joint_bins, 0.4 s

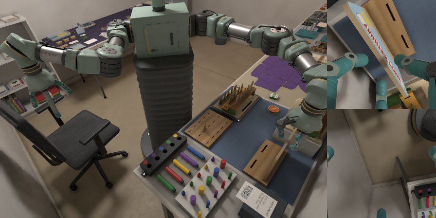R joints 94 -8 72 99 30 138 -55, 429 -455 308, 0 0 -100, 0 100 0, 142, tips 0 -82 147, 71 41 147, -71 41 147. L joints 95 41 -102 45 -113 107 -167, 614 439 195, -3 -3 -100, -73 -68 4, 44, tips 0 30 146, 27 -15 147, -26 -15 147. Torso joints 399. Base. Camera 1022 15 781, -73 -4 -68, 3 100 -9

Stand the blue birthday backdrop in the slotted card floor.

128 128 128 128 128 128 128 255 128 128 128 128 128 128 128 128 128 116 129 132 130 130 113 136 51 128 123 128 124 130 128 132 130 128 128 128 128 128
